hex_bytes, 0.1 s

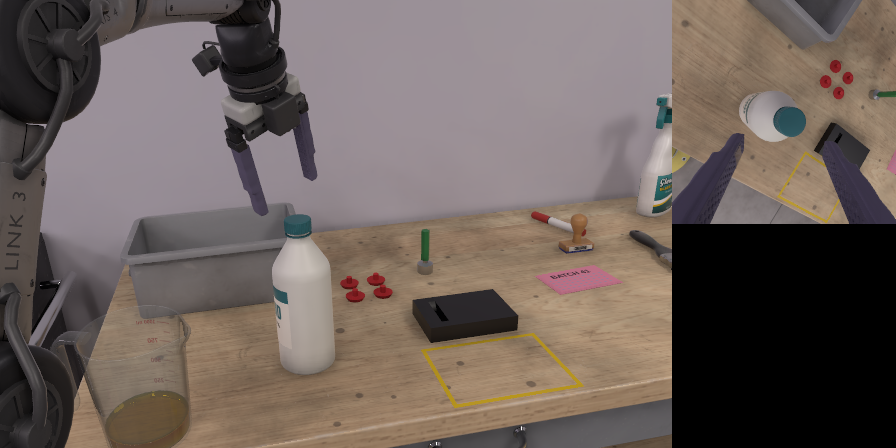R -73 210 673, 10 93 37, 72 -32 62, 71. Camera 487, -2 36 93, 100 5 0

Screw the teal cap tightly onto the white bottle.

7FF8007FA7EF7FE7FA1DC
